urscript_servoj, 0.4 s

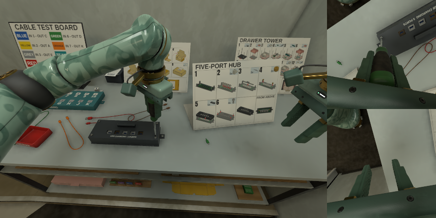R joints 125 71 -93 125 -117 129 -80, 377 -314 230, 0 -1 -100, 100 -1 0, 39. L joints 99 18 -73 98 143 -137 -90, 463 49 196, 1 1 -100, 67 74 1, 29. Torso joints 285. Base. Camera 171 4 476, 74 4 -68, 5 -100 0
servoj([2.1747, 1.2418, -1.6162, 2.1792, -2.0503, 2.2508, -1.4014]) # right
rq_move(164) # right
servoj([1.7274, 0.3197, -1.2680, 1.7157, 2.5018, -2.3968, -1.5719]) # left
rq_move(188) # left
set_torso([0.285])
set_base([0.000, 0.000, 0.0000])

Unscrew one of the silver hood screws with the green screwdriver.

servoj([1.7088, 0.3146, -1.2448, 1.7142, 2.5150, -2.4312, -2.4260]) # left
rq_move(211) # left
set_base([0.000, 0.000, -0.0001])
